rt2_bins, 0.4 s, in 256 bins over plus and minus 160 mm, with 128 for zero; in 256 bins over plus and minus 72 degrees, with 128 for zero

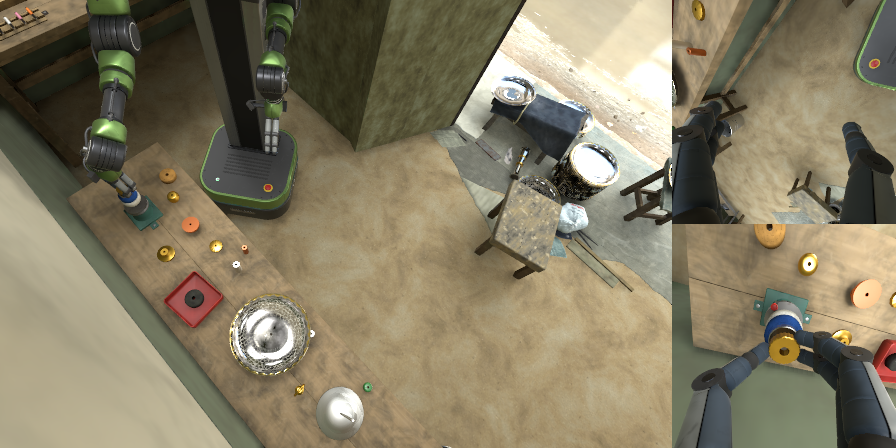R 616 -153 181, 1 1 -100, 29 96 1, 25, tips 0 -22 144, 12 19 145, -12 20 145. L 329 246 158, 43 4 -90, -90 -9 -43, 126, tips 0 75 145, 12 -74 147, -12 -74 147. Base. Camera 1080 472 1226, -41 2 -91, -14 99 9

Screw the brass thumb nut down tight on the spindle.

0 128 128 127 129 129 165 192 128 111 133 128 141 131 128 140 131 128 128 128 128 128 128 0 128 128 128 128 128 128 128 128 128 128 128 128
